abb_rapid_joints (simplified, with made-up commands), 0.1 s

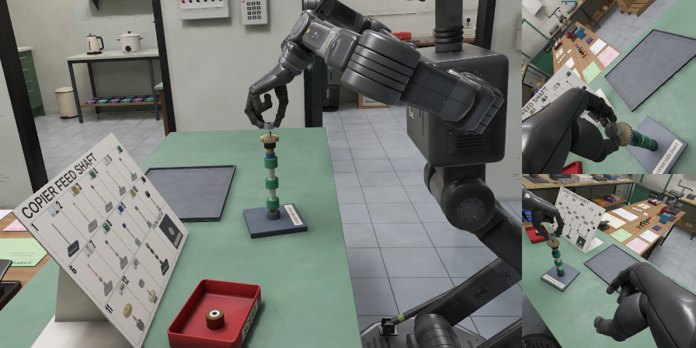R joints 138 71 -100 117 119 -67 35, 376 -194 337, -17 39 -91, 92 40 0, 26, tips 15 18 124, 15 75 125, 6 44 74, -10 40 66, -21 39 59. L joints 123 46 -94 119 81 -80 68, 450 129 263, 0 0 -100, -99 13 0, 20, tips 15 -30 124, 23 -65 125, 6 -65 125, -10 -42 56, -22 -42 50. Torso joints 251. Base. Camera 364 1199 540, 10 -93 -35, -99 -8 -6
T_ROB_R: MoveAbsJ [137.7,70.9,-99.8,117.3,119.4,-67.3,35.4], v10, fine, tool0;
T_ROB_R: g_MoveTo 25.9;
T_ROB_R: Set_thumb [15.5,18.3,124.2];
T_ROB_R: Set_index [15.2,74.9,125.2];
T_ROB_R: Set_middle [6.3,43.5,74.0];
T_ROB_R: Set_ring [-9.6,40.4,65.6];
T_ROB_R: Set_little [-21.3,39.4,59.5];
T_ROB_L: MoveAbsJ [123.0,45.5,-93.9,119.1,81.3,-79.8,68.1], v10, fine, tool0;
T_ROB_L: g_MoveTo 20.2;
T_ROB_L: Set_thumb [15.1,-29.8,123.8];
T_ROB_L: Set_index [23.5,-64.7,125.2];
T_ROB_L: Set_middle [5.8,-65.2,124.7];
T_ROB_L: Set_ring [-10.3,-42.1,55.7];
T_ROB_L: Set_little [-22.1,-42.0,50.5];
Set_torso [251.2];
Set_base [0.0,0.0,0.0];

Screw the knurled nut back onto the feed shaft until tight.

T_ROB_R: g_MoveTo 26.3;
T_ROB_R: Set_thumb [15.6,18.4,124.3];
T_ROB_R: Set_index [15.2,74.6,125.2];
T_ROB_R: Set_middle [6.3,43.6,74.1];
T_ROB_R: Set_ring [-9.7,40.2,65.4];
T_ROB_R: Set_little [-21.3,39.6,59.5];
T_ROB_L: MoveAbsJ [122.7,45.5,-94.0,119.4,80.9,-79.6,68.4], v20, fine, tool0;
T_ROB_L: g_MoveTo 5.6;
T_ROB_L: Set_thumb [16.1,-42.5,120.0];
T_ROB_L: Set_index [22.4,-57.1,123.1];
T_ROB_L: Set_middle [5.5,-59.6,122.7];
T_ROB_L: Set_ring [-10.6,-42.4,55.6];
T_ROB_L: Set_little [-21.7,-42.0,50.3];
Set_base [0.0,0.1,0.0];
